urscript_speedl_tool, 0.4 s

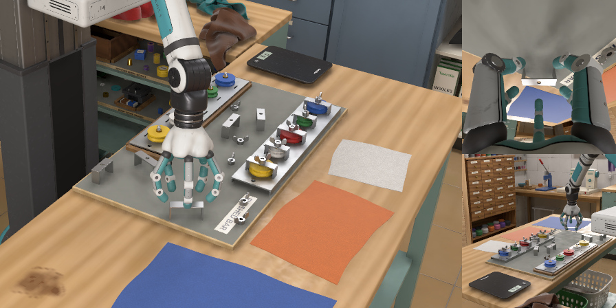R -31 930 1326, 2 97 -23, 65 -19 -73, 82, tips 0 -49 147, 47 -15 146, 29 40 147, -29 39 146, -46 -15 146. Camera 997, 4 53 85, 100 -7 0

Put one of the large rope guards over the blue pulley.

speedl(in_tool([0.008, -0.010, 0.043, 0.00, 0.00, 0.00]), a=5)
rq_move(122)
set_thumb([0.000, 0.000, 0.000])
set_index([0.000, 0.000, 0.000])
set_middle([0.000, 0.000, 0.000])
set_ring([0.000, 0.000, 0.000])
set_little([0.000, 0.000, 0.000])
